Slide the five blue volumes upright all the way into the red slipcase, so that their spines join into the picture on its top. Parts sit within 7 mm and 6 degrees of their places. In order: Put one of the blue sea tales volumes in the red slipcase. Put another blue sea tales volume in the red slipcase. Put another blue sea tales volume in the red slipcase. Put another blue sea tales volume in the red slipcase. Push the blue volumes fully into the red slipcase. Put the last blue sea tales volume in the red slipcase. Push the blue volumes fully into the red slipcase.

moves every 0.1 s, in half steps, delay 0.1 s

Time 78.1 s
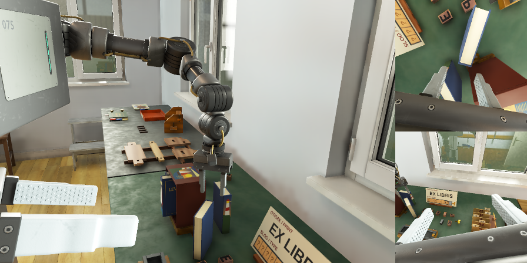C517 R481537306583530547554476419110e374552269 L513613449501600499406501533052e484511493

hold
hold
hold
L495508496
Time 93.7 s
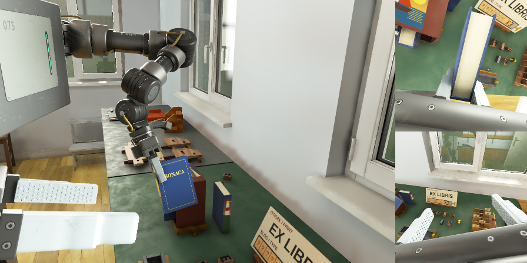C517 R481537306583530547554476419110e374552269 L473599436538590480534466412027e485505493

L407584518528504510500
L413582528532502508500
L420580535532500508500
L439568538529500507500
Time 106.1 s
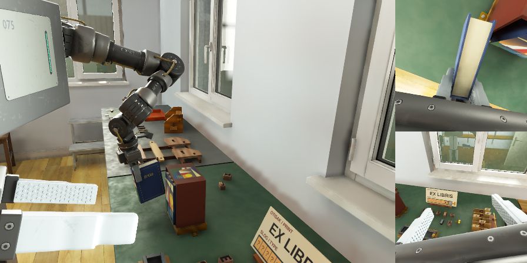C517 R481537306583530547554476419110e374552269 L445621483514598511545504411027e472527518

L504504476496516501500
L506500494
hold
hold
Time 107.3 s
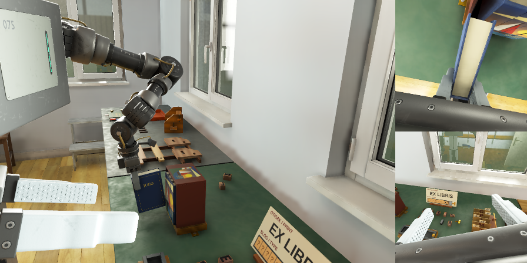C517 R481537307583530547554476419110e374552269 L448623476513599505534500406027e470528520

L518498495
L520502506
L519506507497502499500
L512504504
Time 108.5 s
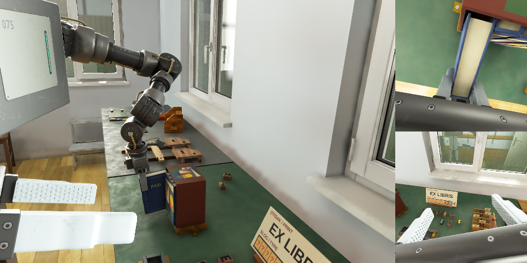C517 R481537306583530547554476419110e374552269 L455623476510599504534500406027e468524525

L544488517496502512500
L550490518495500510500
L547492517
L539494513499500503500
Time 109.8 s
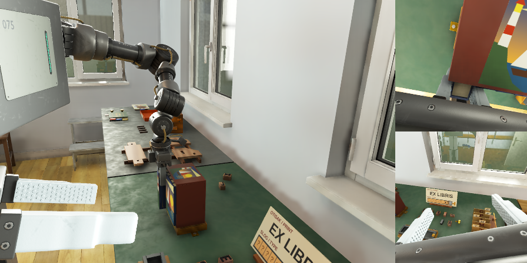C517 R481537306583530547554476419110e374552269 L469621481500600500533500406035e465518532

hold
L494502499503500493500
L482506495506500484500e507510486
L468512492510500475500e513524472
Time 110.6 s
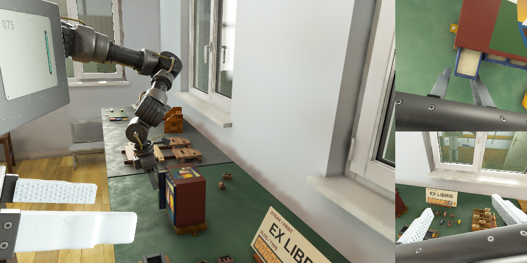C517 R481537306583530547554476419110e374552269 L463624478524597509533501406038e469524523

L513508472510500467500e551536326
L525504484508500476500e535516374
L534502497e513494458
L536500512
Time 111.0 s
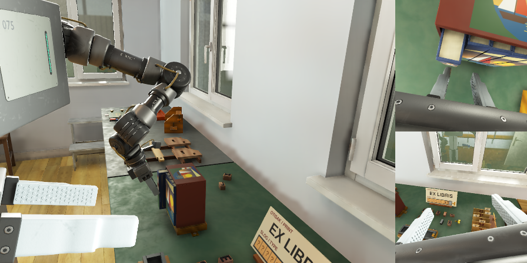C517 R481537306583530547554476419110e374552269 L467625473543589515533500406038e479531495

L533500517
L525500512
L516500506
hold
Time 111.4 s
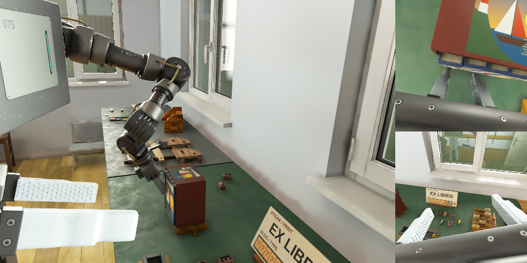C517 R481537307583530547554476419110e374552269 L471625476543589515533500406038e478528502

L504498499
hold
hold
hold
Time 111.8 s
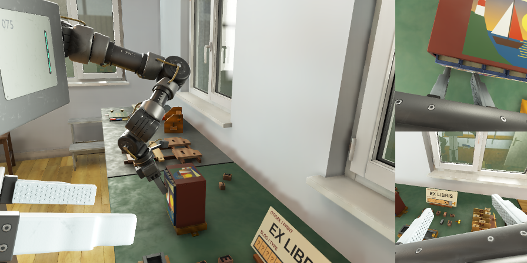C517 R481537306583530547554476419110e374552269 L472625476543589515533500406038e478528503

L494494499500500500514
L487484492497498502500
L483460473488496510500
L482434457479494519500
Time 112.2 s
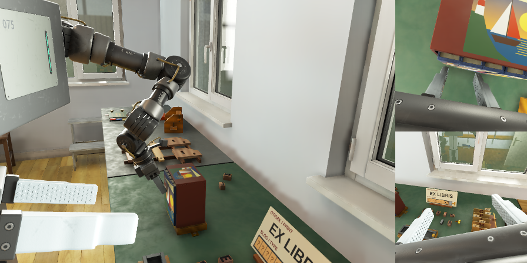C517 R481537306583530547554476419110e374552269 L470622473540591513534498406052e479525502

L480416455478500524500
L482410462480508528500
L484430472485510521500
L490452480489506517500
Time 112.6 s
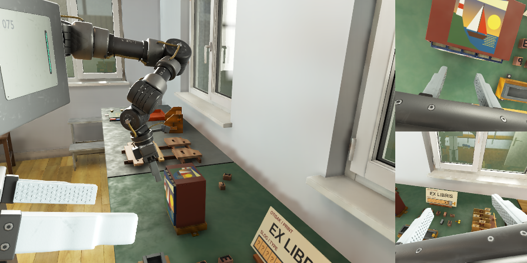C517 R481537306583530547554476419110e374552269 L467606466526597499533491406052e478510512

L492480491
hold
L499500498
hold
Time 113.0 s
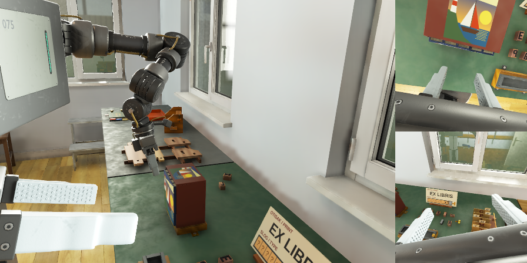C517 R481537306583530547554476419110e374552269 L466603465522598497533490406052e478507514

L500500500
hold
hold
hold
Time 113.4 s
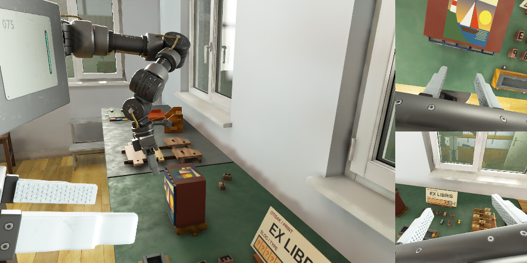C517 R481537306583530547554476419110e374552269 L466603465522598497533490406052e478507514

hold
hold
hold
hold
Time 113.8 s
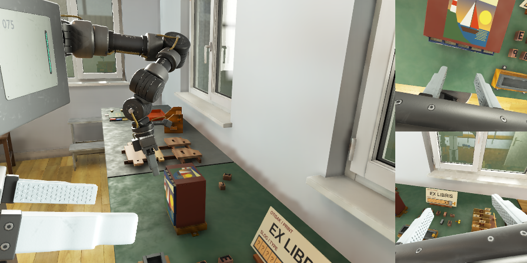C517 R481537306583530547554476419110e374552269 L466603465522598497533490406052e478507514

done
